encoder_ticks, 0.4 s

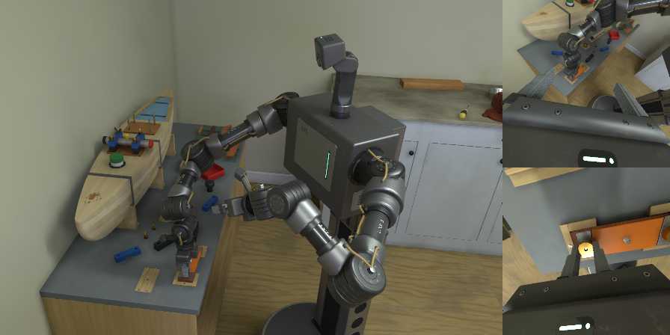R joints 63 18 -91 70 -71 -21 -9, 525 -165 41, 0 0 -100, -53 -85 0, 24. L joints 78 43 -51 122 -65 18 -95, 457 86 488, 0 -82 -57, -100 1 -3, 110. Torso joints 805. Base. Camera 938 1053 1273, -41 -75 -52, -89 46 4
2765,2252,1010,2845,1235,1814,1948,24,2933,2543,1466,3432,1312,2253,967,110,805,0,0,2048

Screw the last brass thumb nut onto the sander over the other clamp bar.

2735,2253,1080,2830,1201,1774,2484,14,2935,2541,1466,3432,1312,2253,969,110,804,0,0,2048
